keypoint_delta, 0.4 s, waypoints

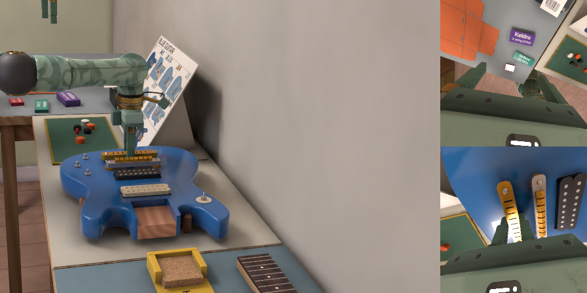R -192 552 1446, 0 100 1, 31 1 -95, 23. L -565 335 2123, 0 100 0, 47 0 -88, 110. Base. Camera 627, 2 34 94, 100 -7 0

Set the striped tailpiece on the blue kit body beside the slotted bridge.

R500506500502501495498501506 L500500500 B500500500
